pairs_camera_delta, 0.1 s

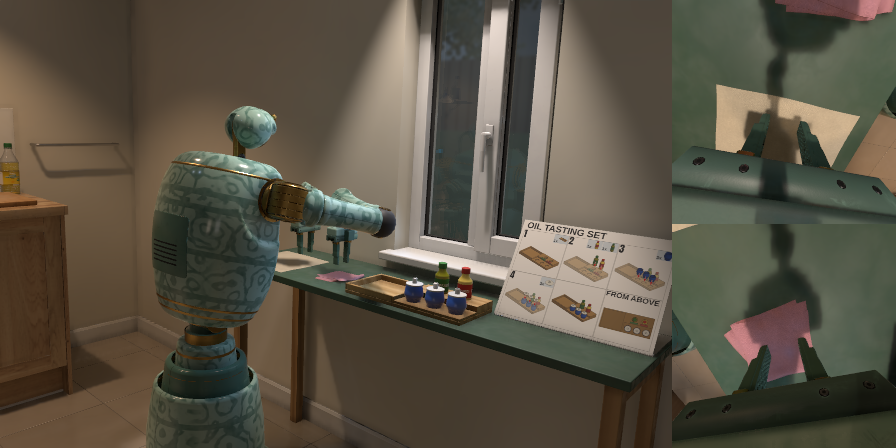R 18 127 2059, -4 98 17, 70 -10 71, 39. L -115 96 2186, -3 98 18, -70 11 -71, 39. Base. Camera 1314, 3 -98 -17

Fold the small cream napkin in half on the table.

R: position x=-1 y=+0 z=+1 rotation rx=-0.1 ry=+0.0 rz=-0.1 | L: position x=-1 y=+0 z=+1 rotation rx=-0.1 ry=+0.0 rz=-0.1 | base forward=-1 left=+53 turn_left=+0.0
